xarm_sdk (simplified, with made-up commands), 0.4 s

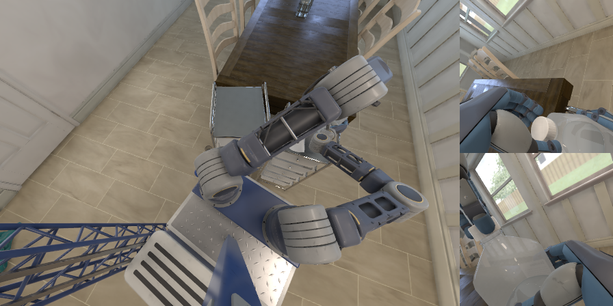R 835 -150 870, 91 37 -19, 37 -93 0, 70, tips 12 -5 105, 17 80 106, 3 76 105, -11 76 102. L 849 -146 962, -1 0 -100, -96 28 1, 40, tips 13 -13 105, 18 -66 105, 3 -66 105, -10 -66 102. Camera 113 33 1521, 34 23 -91, 56 -83 0
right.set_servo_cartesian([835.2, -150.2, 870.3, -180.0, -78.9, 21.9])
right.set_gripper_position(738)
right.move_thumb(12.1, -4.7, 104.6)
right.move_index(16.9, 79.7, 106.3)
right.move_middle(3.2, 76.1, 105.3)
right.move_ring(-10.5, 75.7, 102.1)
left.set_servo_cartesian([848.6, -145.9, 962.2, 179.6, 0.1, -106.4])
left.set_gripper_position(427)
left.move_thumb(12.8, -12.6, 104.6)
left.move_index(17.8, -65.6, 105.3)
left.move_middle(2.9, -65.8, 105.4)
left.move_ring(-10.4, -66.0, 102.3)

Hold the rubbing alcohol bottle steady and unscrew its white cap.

right.set_servo_cartesian([835.3, -150.5, 870.2, -179.7, -78.9, 21.5])
right.set_gripper_position(586)
right.move_thumb(11.4, 8.5, 106.7)
right.move_index(16.5, 73.1, 107.3)
right.move_middle(3.4, 71.1, 105.2)
right.move_ring(-10.4, 72.6, 102.2)
left.set_servo_cartesian([847.3, -145.7, 964.5, 179.9, -0.1, -137.3])
left.set_gripper_position(428)
left.move_thumb(13.0, -12.6, 104.5)
left.move_middle(2.9, -65.6, 105.4)
left.move_ring(-10.4, -65.5, 102.3)
